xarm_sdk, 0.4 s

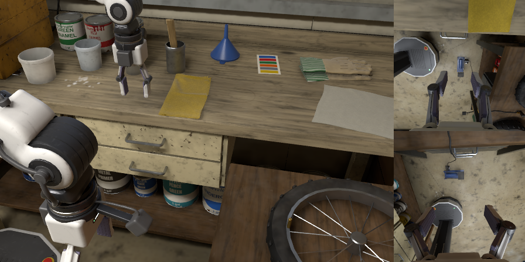R 679 -249 119, 0 0 -100, 0 -100 0, 96. L 573 243 133, 2 1 -100, 100 0 2, 50. Camera 910 -545 619, -17 79 -59, 98 21 0
right.set_servo_cartesian([678.9, -248.6, 119.2, 179.9, 0.2, -0.1])
right.set_gripper_position(850)
left.set_servo_cartesian([573.5, 242.6, 133.2, 179.0, -0.4, 89.9])
left.set_gripper_position(441)

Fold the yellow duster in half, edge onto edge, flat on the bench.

right.set_servo_cartesian([679.1, -248.4, 119.2, 179.9, 0.1, -0.1])
left.set_servo_cartesian([563.8, 234.5, 137.5, 180.0, -0.2, 89.9])
